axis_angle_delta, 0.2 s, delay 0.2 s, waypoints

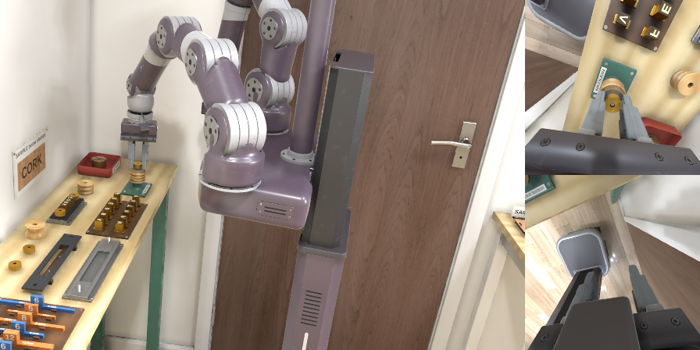R 216 -298 962, 0 -1 -100, -4 -100 1, 50. L 400 -168 903, 0 0 -100, 95 31 0, 24. Base. Camera -162 1267 1529, 13 -92 -38, -97 -19 12

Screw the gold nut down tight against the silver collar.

right position: 0.0 0.0 0.0
left position: 0.0 0.0 0.0; rotation: 0.00 -0.01 -1.00 51.4; gripper: 0.0
base: 0.0 0.0 0.1
